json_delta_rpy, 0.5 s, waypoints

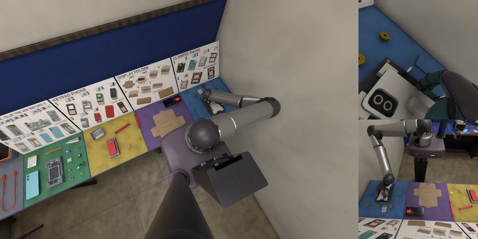R 343 -336 35, -5 -1 -100, 4 -100 0, 71, tips 15 3 125, 24 89 125, 6 89 126, -10 42 56, -22 42 51. Base. Camera -7 130 933, 33 -14 -93, -39 -92 0

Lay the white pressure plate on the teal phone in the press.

{"arm": {"position": {"x": 0.5, "y": -0.2, "z": -2.5}, "rotation": {"roll": 0.1, "pitch": 0.0, "yaw": 0.5}, "grip": 0.79, "thumb": {"thumb_x": -0.2, "thumb_y": -3.5, "thumb_z": -0.1}, "index": {"index_x": -0.2, "index_y": 3.3, "index_z": -0.1}, "middle": {"middle_x": 0.0, "middle_y": 3.4, "middle_z": -0.2}, "ring": {"ring_x": -0.2, "ring_y": 0.2, "ring_z": -0.1}, "little": {"little_x": 0.5, "little_y": -0.4, "little_z": 0.2}}, "base": {"forward": -0.1, "left": 0.0, "turn_left": 0.0}}
